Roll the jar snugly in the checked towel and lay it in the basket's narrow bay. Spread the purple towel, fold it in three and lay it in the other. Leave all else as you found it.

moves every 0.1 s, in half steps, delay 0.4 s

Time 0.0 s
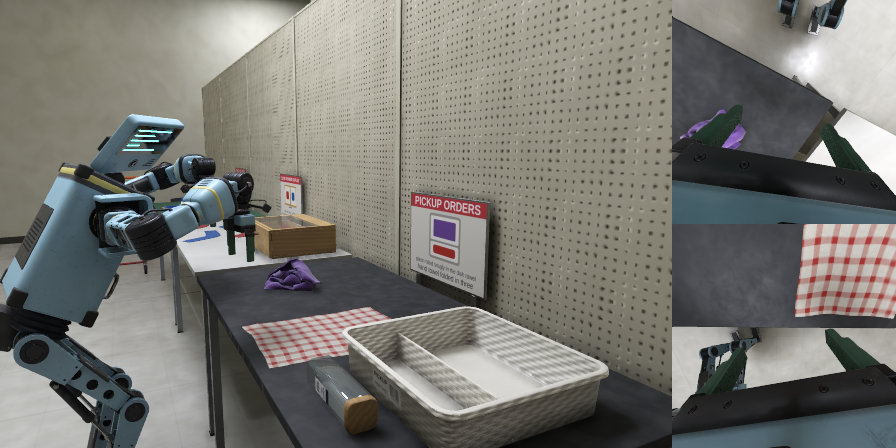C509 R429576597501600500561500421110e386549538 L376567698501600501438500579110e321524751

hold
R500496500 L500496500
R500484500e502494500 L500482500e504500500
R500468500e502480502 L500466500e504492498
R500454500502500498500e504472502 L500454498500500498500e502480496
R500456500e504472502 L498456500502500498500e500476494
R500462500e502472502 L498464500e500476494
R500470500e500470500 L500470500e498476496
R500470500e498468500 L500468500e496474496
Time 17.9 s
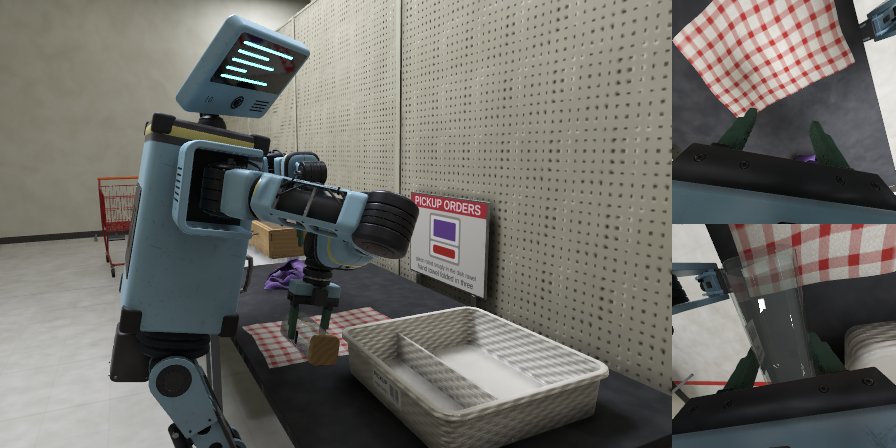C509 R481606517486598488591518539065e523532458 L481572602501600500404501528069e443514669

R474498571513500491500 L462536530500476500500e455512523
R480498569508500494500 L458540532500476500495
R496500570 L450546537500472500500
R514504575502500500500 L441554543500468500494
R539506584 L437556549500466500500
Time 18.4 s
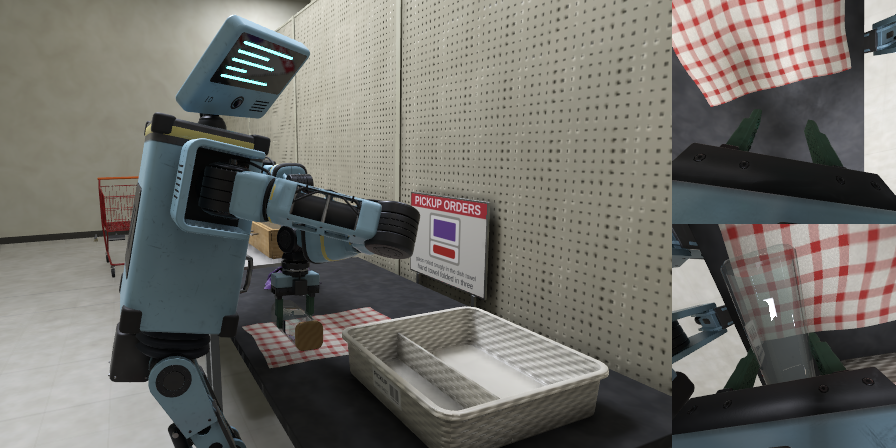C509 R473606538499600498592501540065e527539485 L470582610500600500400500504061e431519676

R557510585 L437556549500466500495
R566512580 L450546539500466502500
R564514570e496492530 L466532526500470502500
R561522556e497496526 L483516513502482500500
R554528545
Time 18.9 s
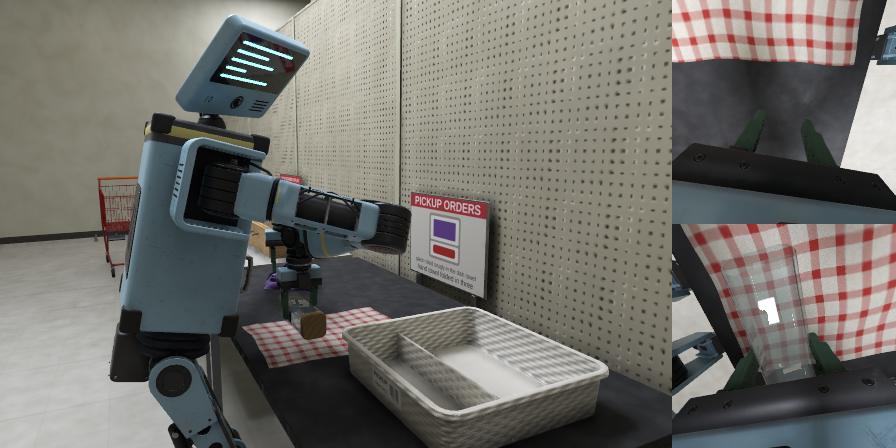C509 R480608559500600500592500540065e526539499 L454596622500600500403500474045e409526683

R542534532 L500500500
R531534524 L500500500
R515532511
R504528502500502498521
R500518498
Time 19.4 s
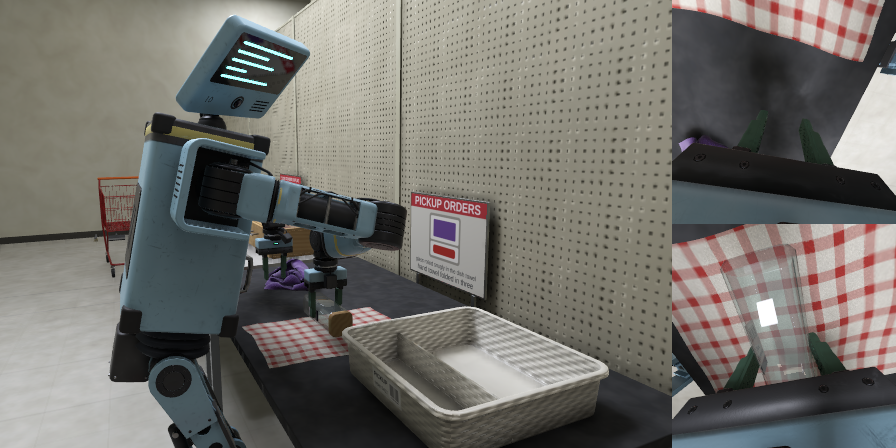C509 R495614574499600500592501540065e524540506 L450601626500600500408500461045e402528684

hold
hold
R500500500
hold
hold
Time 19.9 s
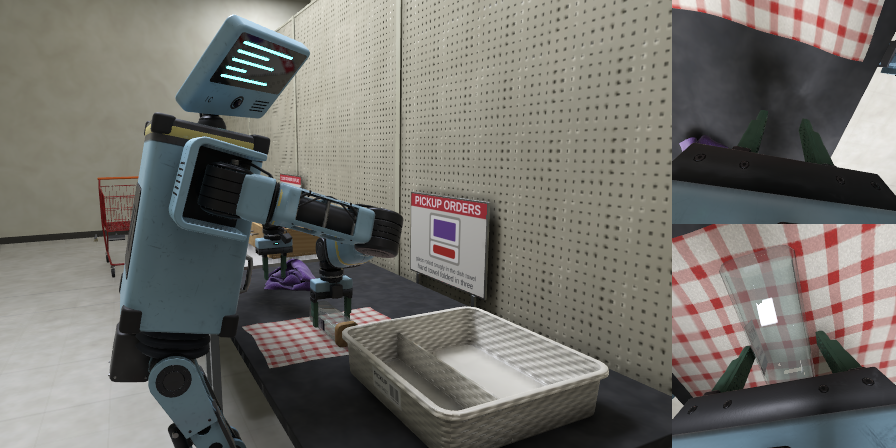C509 R497621575500600500592500539086e523544507 L450601626500600500408500461045e402528684

R501464482 L493516474498498504500
R500428464500498500500 L485532447498498508500
R501428456 L483534439498500508500e561530483
R497446454500500500492 L483532441500500506503e559530481
R487470451 L485528449500500504500e551532481
R479492447498500502491 L487522455500500502504
R469504440e504498460 L488518457500500502500
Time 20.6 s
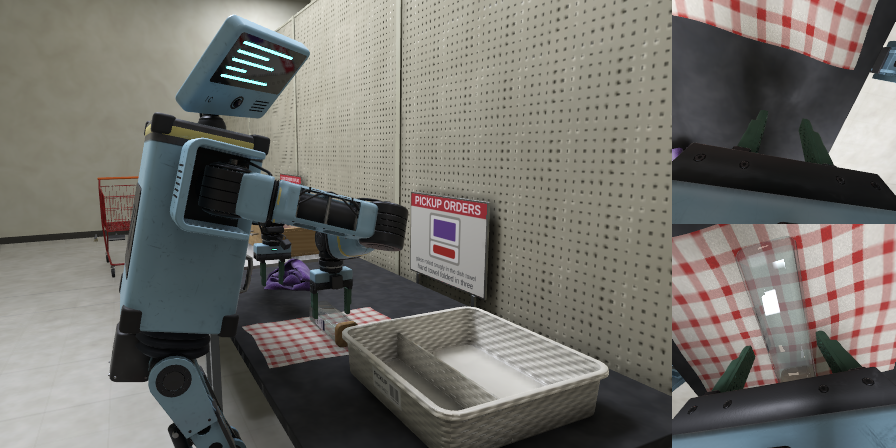C509 R497609569500600500592499540086e526537500 L447606617496600499408495460045e411532682

R461506438500500500493 L488516459
R456510435 L488516463502500500500
R450512435500500502492 L488518463502500500505
R449512441 L490516461502500498500
R449514449 L490516461502500496500
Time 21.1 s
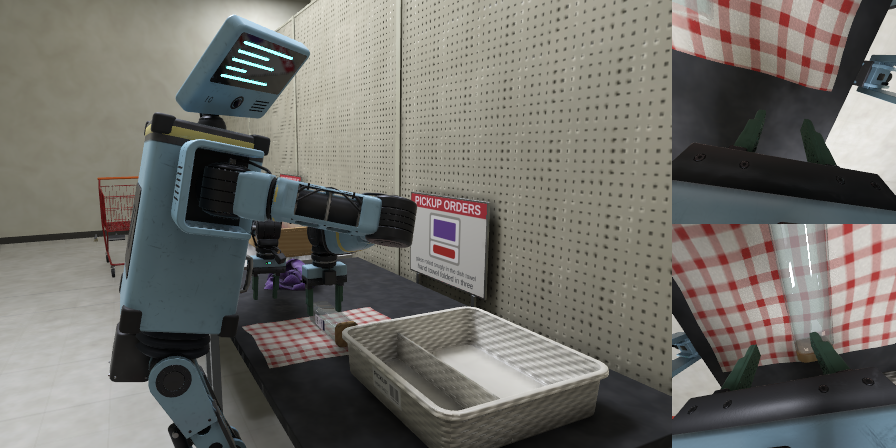C509 R490606554500600500592500540063e528535489 L444612604493600499408493460050e423541676

R443520451498500500500 L488516459500500494500
R439526452498500500497e490534501 L487516455498500494497
R436536456 L487516453498500494500
R438542458496500502500 L487518453498500494495
R450544467498500502500 L490520463
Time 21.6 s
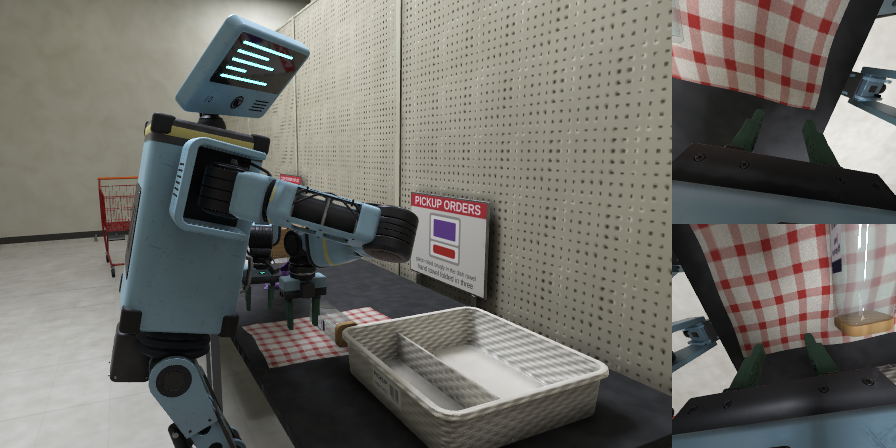C509 R476611538500600500592500540055e526542482 L441617593496600501408497460055e432551668

R465546478502500500500 L493524476500500498500
R483544489 L497532488
R496538498502500498497 L498534496e498510494
R500522500500500500497 L500522500
R500508500
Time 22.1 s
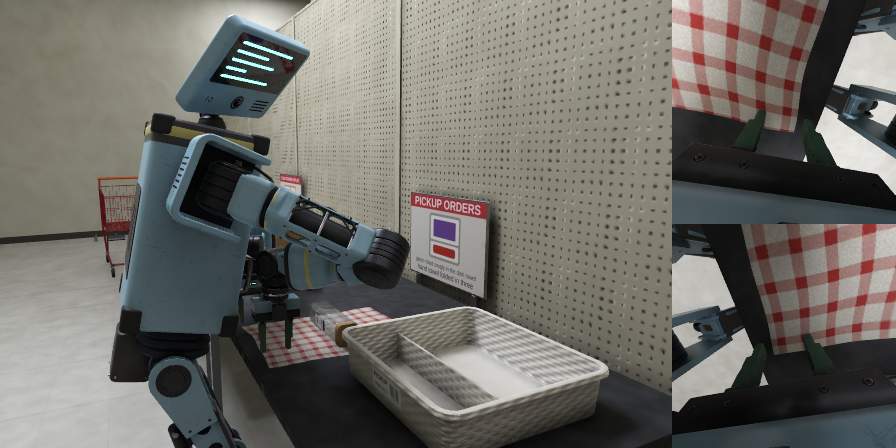C509 R461622529500600500592501540052e521555482 L438623583500600500408500460050e437561659

hold
hold
hold
hold
R504504502500500502489 L506502502500500500488
R510504505500500502476 L510502505500500500475
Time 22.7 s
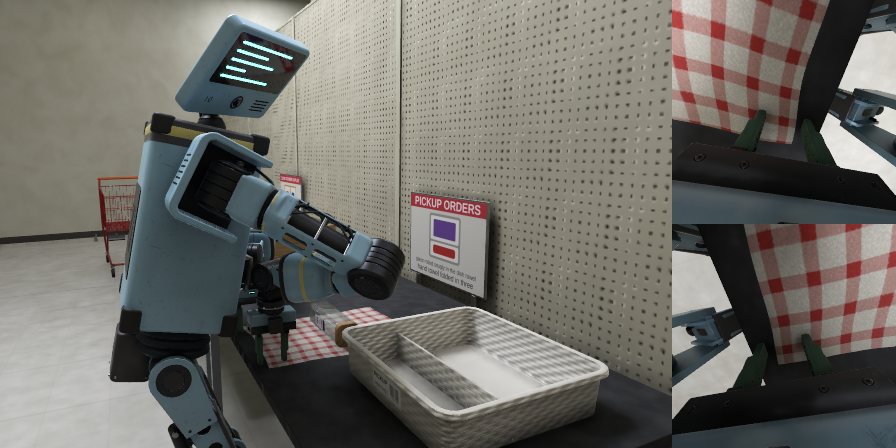C509 R461627528500600500592500540049e520557481 L437627582500600500408500460050e436562658

R514506505 L512502505
R510506503500500502478 L512502505498500502490
R510506503 L512504507500500502490
R510506503498500502493 L512504507500500500492
R514506505498500500494 L514504507500500500493
R514506505 L512504507
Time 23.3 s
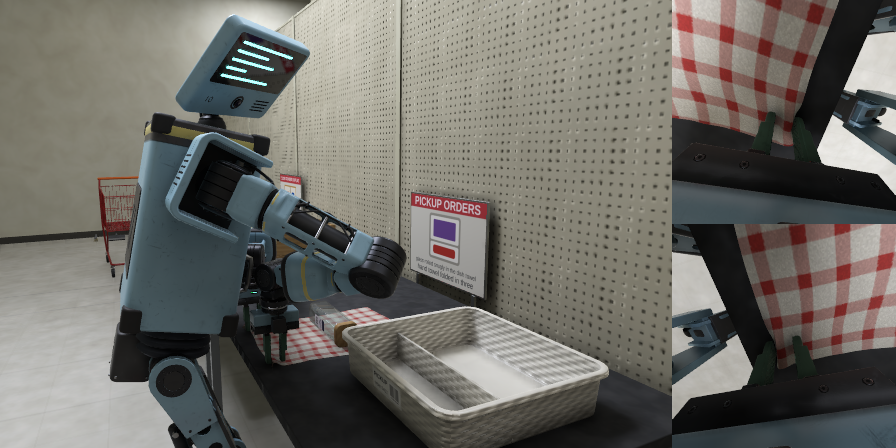C509 R463627529501600501592499540013e520556480 L440627583500600500408500460016e436561659

R510506503500500500495 L508504504
hold
hold
hold
hold
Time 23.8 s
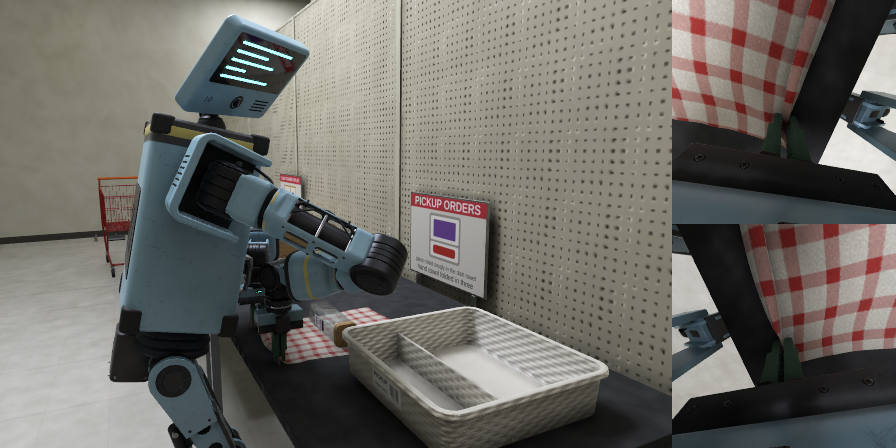C509 R466627530500600500592500540002e521554480 L442627584500600500408500460009e437560660

R516484505498500506500e512474499 L516482507498500506500
R529460512495500512500 L529458514495500510500
R539444516495500512500 L539444518495500510500
R541444518495500510500 L541444518495500510500
R547446521496500508500 L547444521497500510500
R551450521496500508500 L551448521497500510500
R555452523495500510500 L557452523495500510500
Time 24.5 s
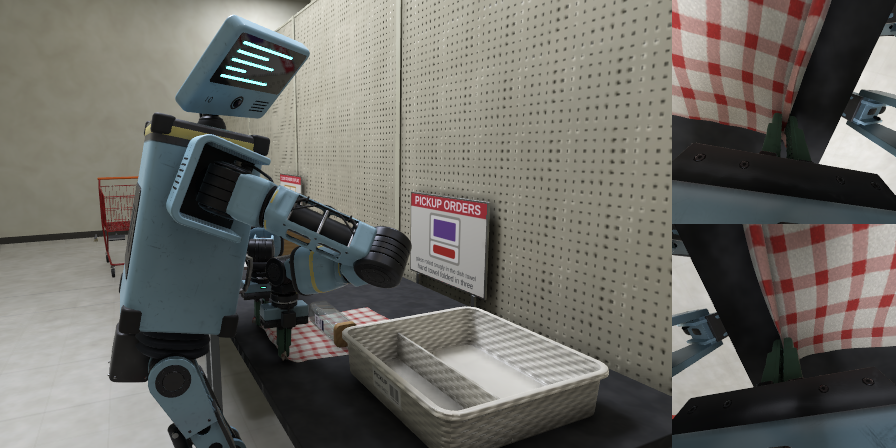C509 R470621532495600498592505540002e524546479 L447621586496600498408495460008e438553663

R559458525495500512500 L559458525495500510495
R563466528495500510500 L561466527495500510500e512464505
R564476530495500510500 L565476528495500510500e514470499
R570488530495500510500 L571486528495500510500
R572496530495500510500 L572496530497500510500
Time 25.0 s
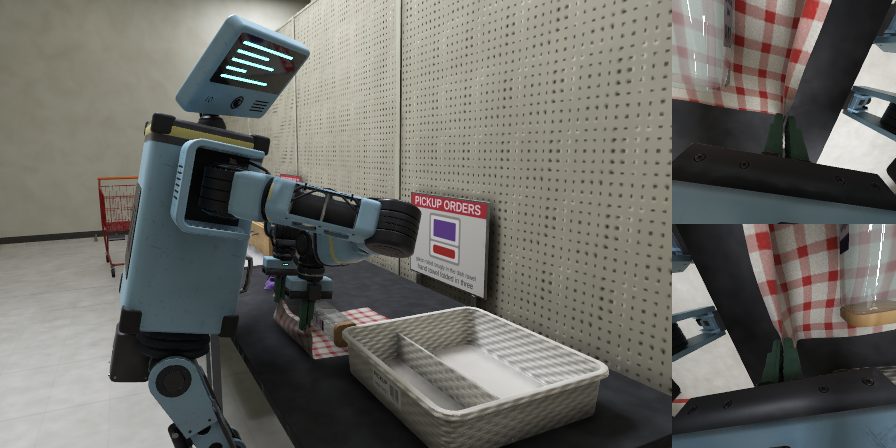C509 R484607538486599494591515539002e528533476 L461607592486599494409485461005e441541667

R570500530495500510500 L570500530497500510500
R564502530495500510500e502496528 L567502528495500510500
R557510525495500510500 L557510523495500510500
R549520521495500510500 L547520519495500510500
R537532516495500510500 L537530514495500510500
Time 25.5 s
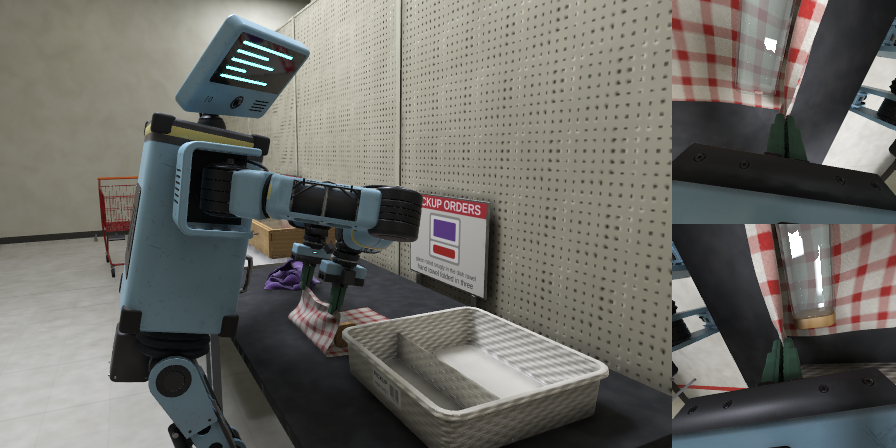C509 R502602546476597490589526539002e529530479 L479602600477597490411475461002e446536664

R529538512496500508500 L531538512495500510500
R520544509498500506500 L522544509498500508500
R514548507498500504500 L514546507
R510548505498500504500 L510548505500500502500
R508548502 L506550502498500504500
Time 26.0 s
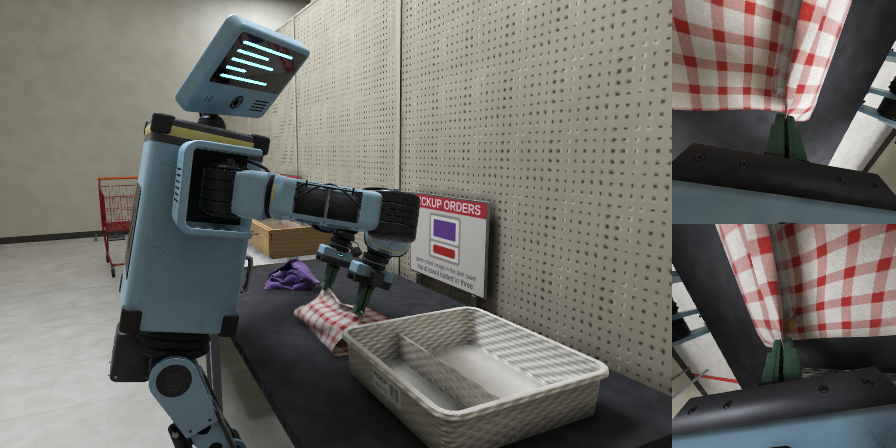C509 R516607552467593486585536537002e528534487 L493607606467593485414464463002e451540658

R506540500500500504500e495518516 L506540502498500504500
R504526502500500504500 L504526500498500504500
R502514502 L500514500500500502500
R498506500498500500520 L498506500500500500520
hold
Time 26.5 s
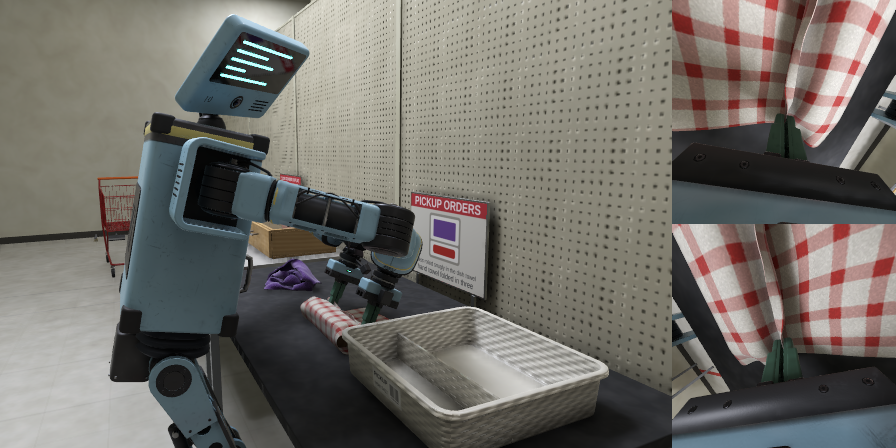C509 R519620553462591484584541537002e526541493 L496620607462591484416459464002e454547652

hold
hold
hold
hold
R512478505502500494500 L512478505502500494500
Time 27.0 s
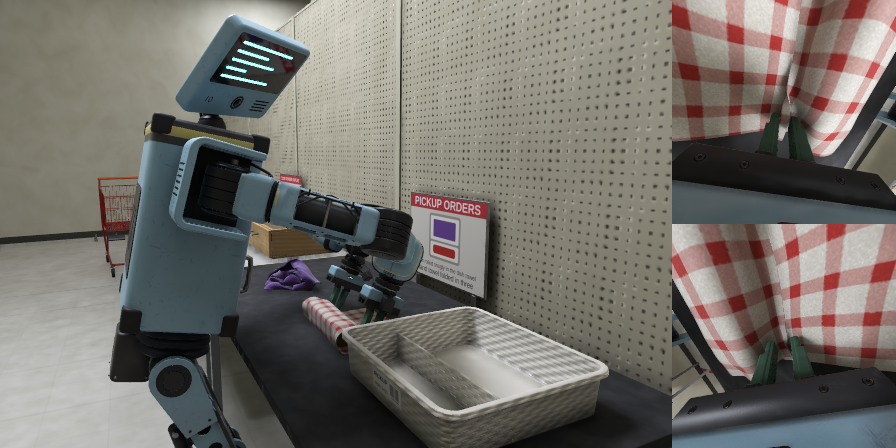C509 R519622553461591483583542536022e526542494 L496622607461591483417458464022e454548652

R522454509507500488500 L522456509507500488500
R522446509507500484500 L523446511507500484500
R514454507507500484494 L514452509507498486503
R497458510507500482500 L499450518511486489500
R477460513509500480491 L484448533513474491506
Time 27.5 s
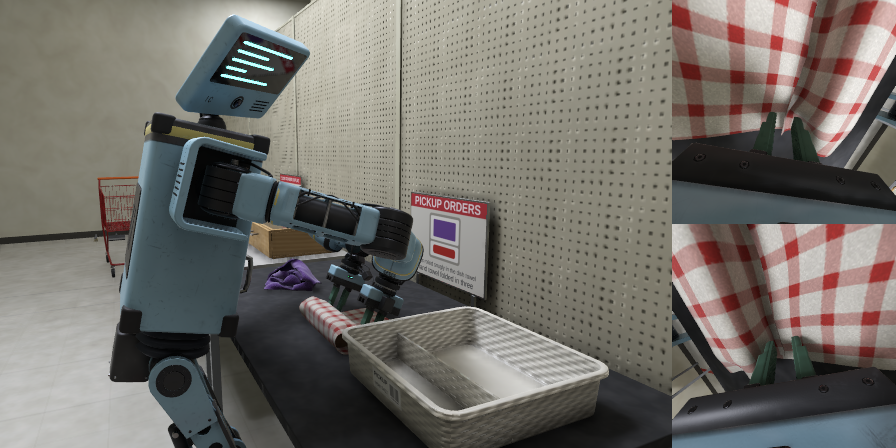C509 R521619554464592484584539537022e527538492 L498619608464592484416461463022e454544653

R451464519509500478500e506468494 L467450552512468493500
R433468522509500478497e504470508 L454450568513468491503
R425476524509500478500 L450456573511468491500
R423484524509500478500 L450462573511466491503
R423500522509500478500 L452472567510466493500
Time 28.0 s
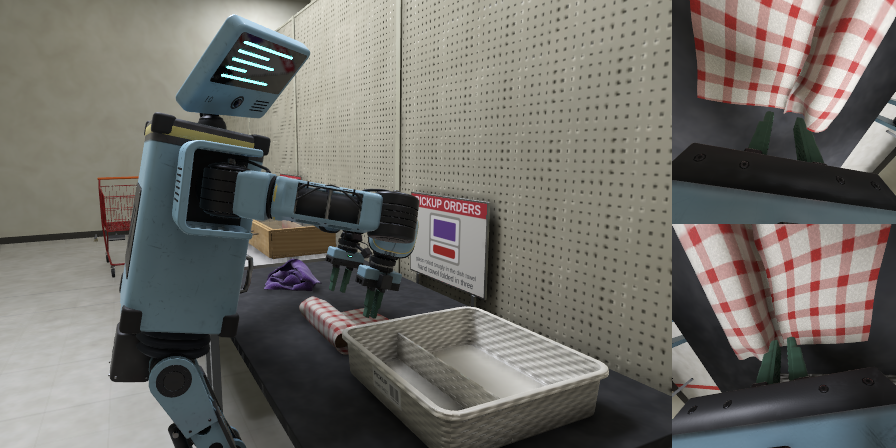C509 R520607557481598492590521539011e529530488 L498605614477597490418475449029e447535664

R425510518509500478494 L456476566511466491504e424474540
R425520516509500478500 L458482564509468490500e424476534
R425524516509500476500 L456484562507468490503
R429524514509502476500 L461484558507466488500
R437522512509502478500 L467486552507468490500
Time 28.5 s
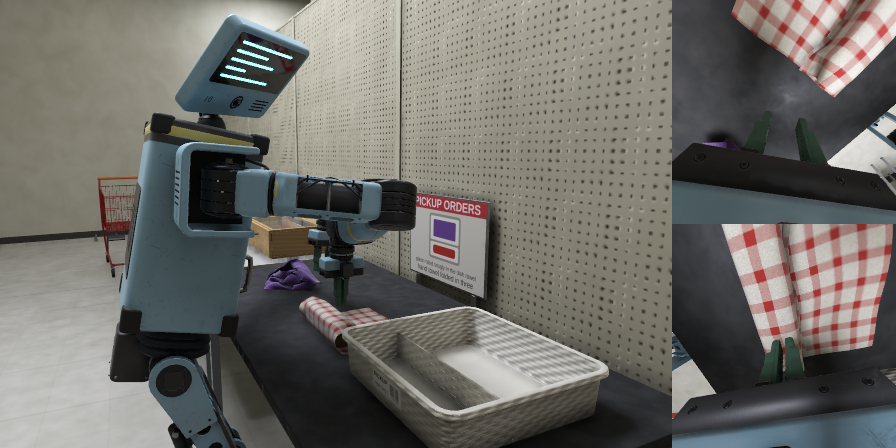C509 R499603564503600501592497540000e528528497 L484594633489599495437489423039e424527678

R463514508507500488500 L480494531504480494500
R488504501
hold
R502500500500500500500 L502500498
R500506500
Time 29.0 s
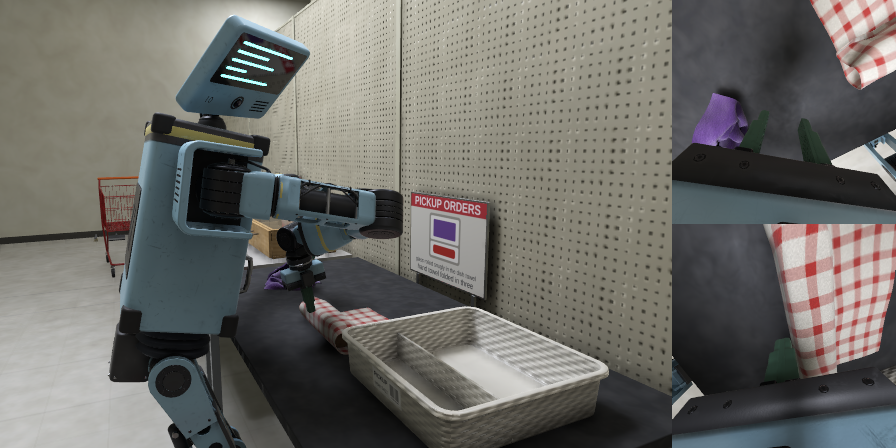C509 R480609568523597510589475538000e523536514 L474590649500600500462500407042e406524684

R496536498
R496562498e488532505
R516544507 L500500500
R537508516
R541482518
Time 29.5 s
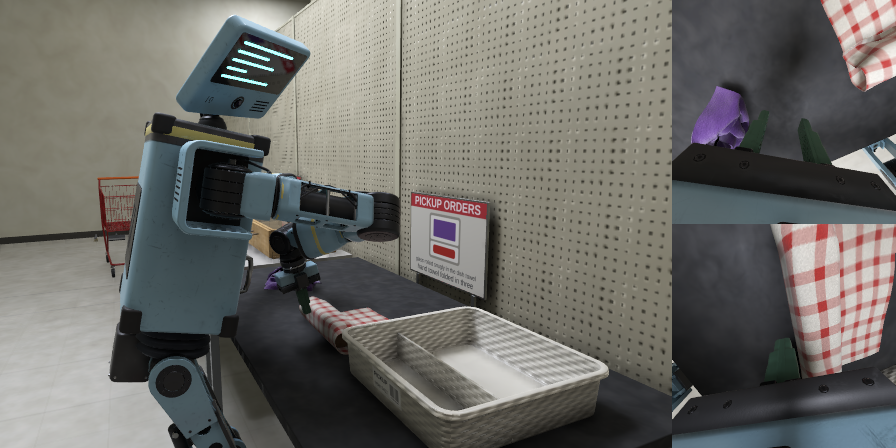C509 R480610568524597511589474538000e523538513 L474590649500600500463500407042e406524684

R537470518
R545470519
R553472523
R559478525
R557486525
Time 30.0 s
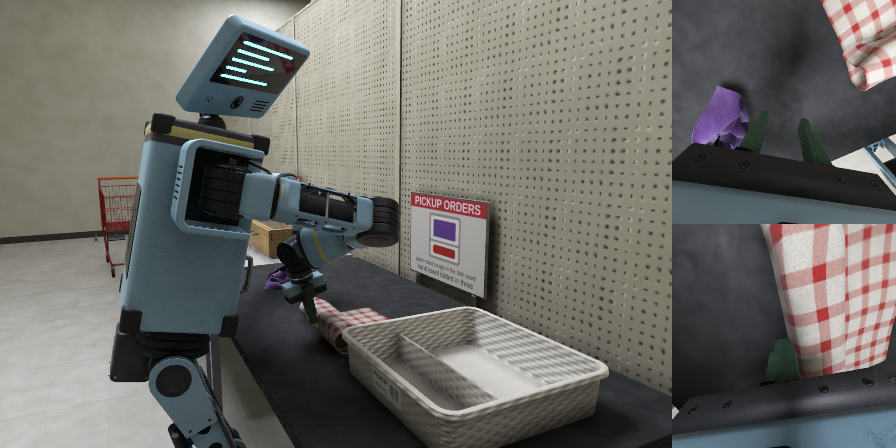C509 R487615571524597510589474538000e524536512 L474590649500600500463500407042e406524684

R551490521e504482496
R539494516e502484498
R522496509
hold
hold
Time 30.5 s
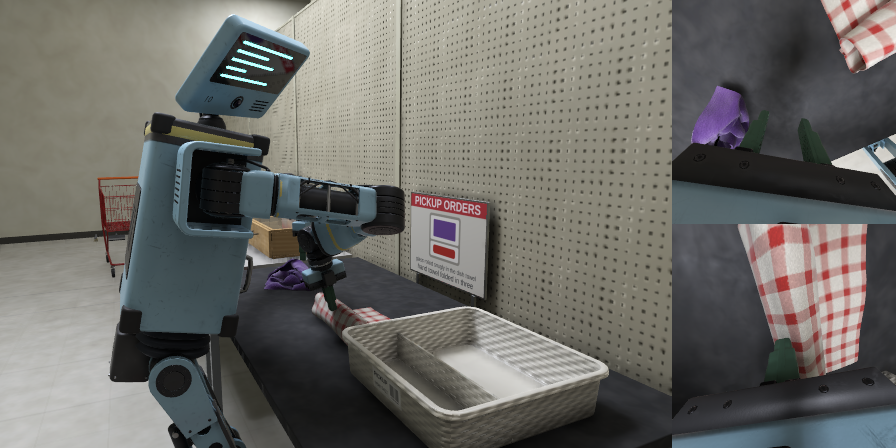C509 R501609577523597510589474538000e526530509 L474590649500600500463500407042e406524684

hold
hold
hold
hold
hold
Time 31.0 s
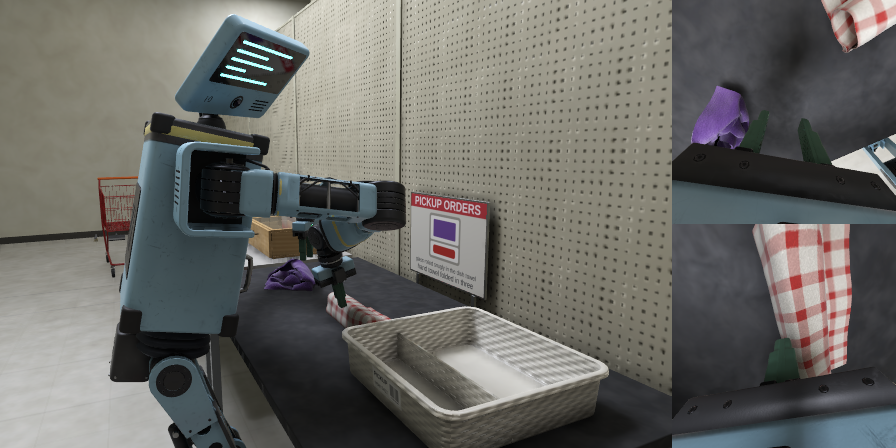C509 R505608578524597510589474538000e526529509 L474590649500600500463500407042e406524684

hold
hold
hold
hold
hold
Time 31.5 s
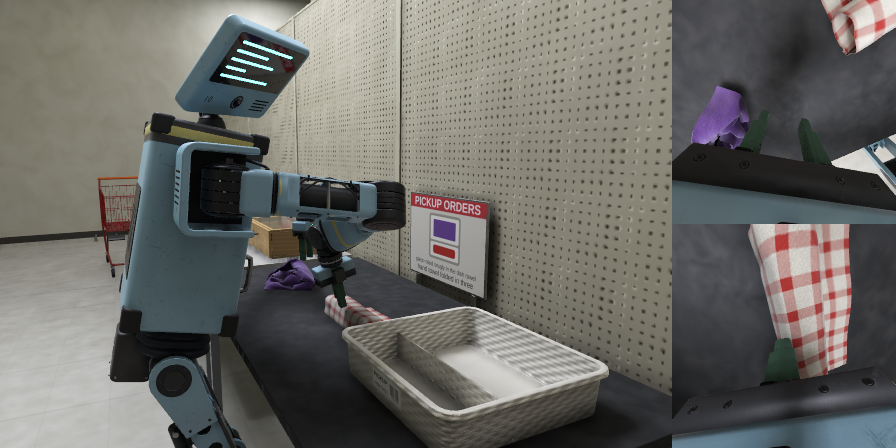C509 R505608578524597510589474538000e526529509 L474590649500600500463500407042e406524684

R478504493500502500500
R461512484
R469540488
R490562497
R512544505
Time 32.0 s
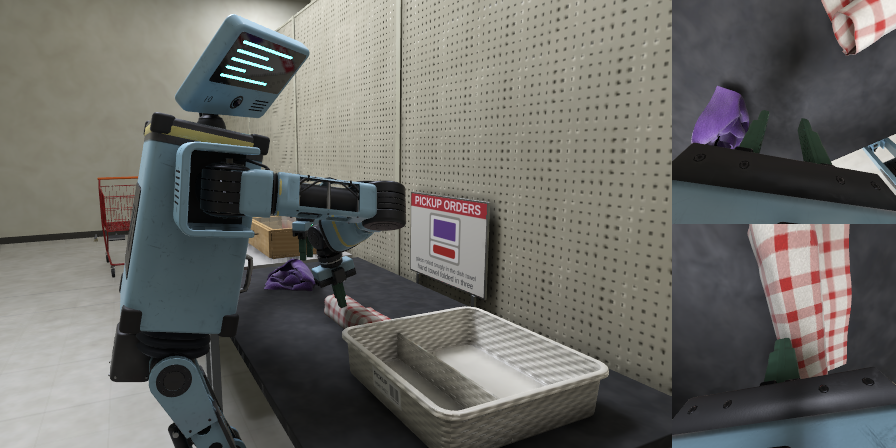C509 R503608578524597510589474537000e526530509 L474590649500600500463500407042e406524684

R527508512
R533482514
R535470514
R543468518e508470498
R553472523e506472500
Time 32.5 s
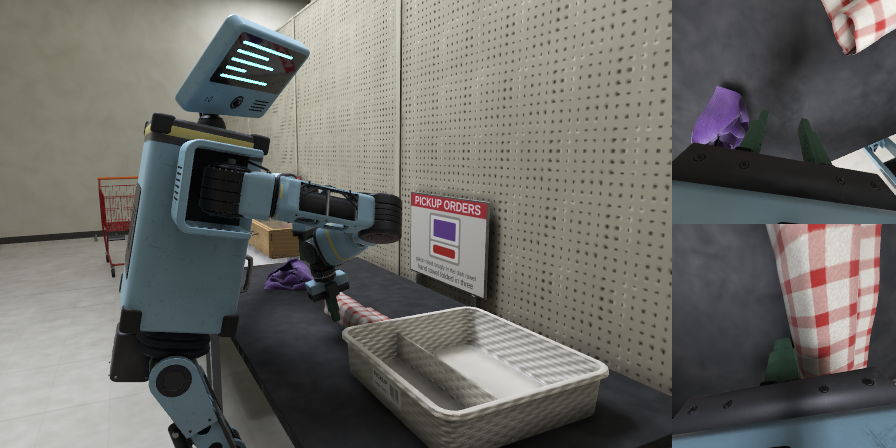C509 R502618578524597510589474537000e524536510 L474590649500600500463500407042e406524684

R559480523e502482500
R559484523e502488502
R551490521e500494504
R539494518e500498506
R521498511
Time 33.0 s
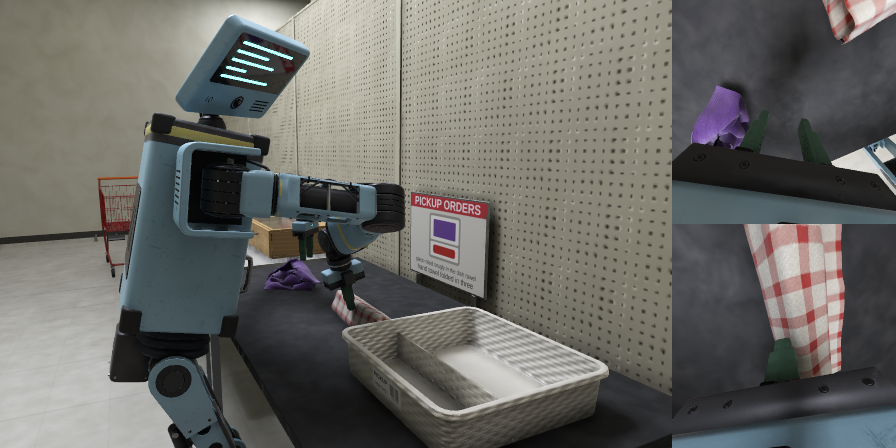C509 R515610583524597510589475537000e526529509 L474590649500600500463500407042e406524684

R506500502
hold
hold
hold
hold
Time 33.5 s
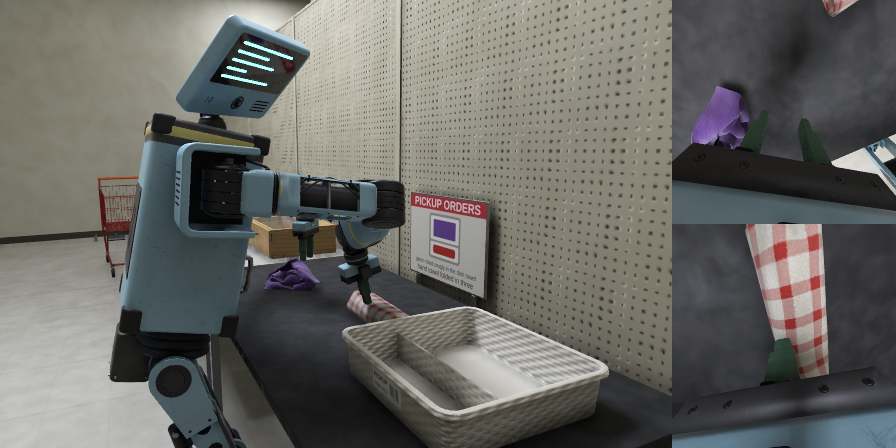C509 R523608586523597510589475537000e526529510 L474590649500600500463500407042e406524684

hold
hold
hold
hold
hold
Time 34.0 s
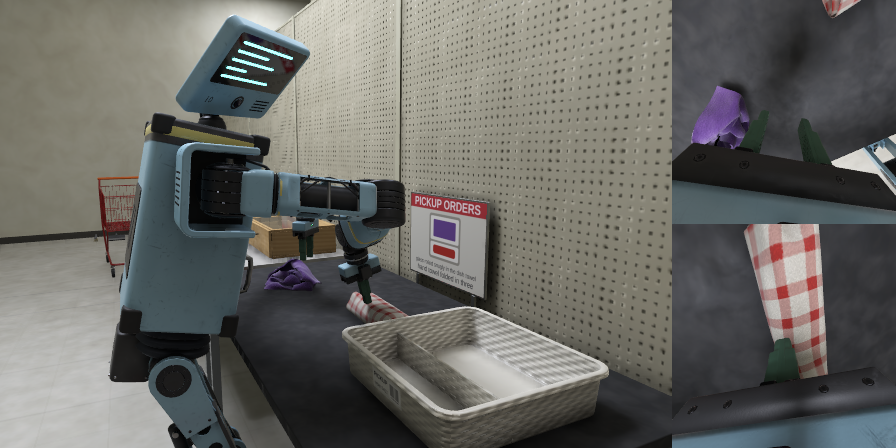C509 R524608586524597510589474537000e526528510 L474590649500600500463500407042e406524684

hold
hold
hold
hold
hold
